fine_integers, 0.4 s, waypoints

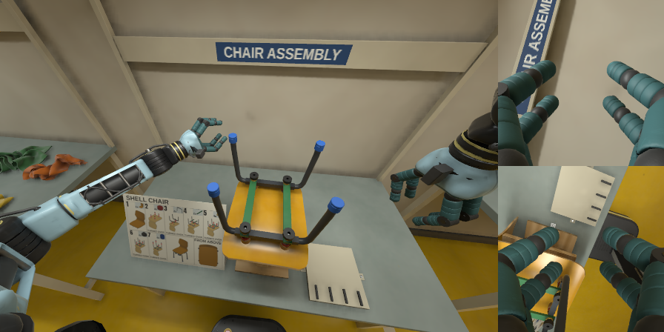R 349 -313 1211, 2 -7 -100, -95 -30 0, 37, tips 19 -27 131, 19 27 131, -19 26 131, -19 -27 131. L 628 157 1189, 72 -69 9, -5 -18 -98, 44, tips 18 30 131, 19 -30 131, -19 -30 131, -19 30 131. Base. Camera 135 7 1502, 72 6 -70, 8 -100 0
34893,-31328,121082,25029,-18305,912,3690,1872,-2654,13112,1857,2655,13110,-1857,2644,13118,-1857,-2673,13091,62807,15662,118896,-8627,16370,-19288,4351,1844,3010,13102,1857,-2961,13130,-1857,-2991,13109,-1857,3000,13096,0,0,0

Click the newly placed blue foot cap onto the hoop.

34866,-30916,121430,25076,-18172,957,3704,1873,-2694,13104,1857,2682,13098,-1857,2616,13102,-1857,-2682,13085,56516,19405,108413,-4306,21265,-17412,4346,1846,3011,13105,1857,-2975,13132,-1857,-2997,13108,-1857,2989,13093,8,-11,-1
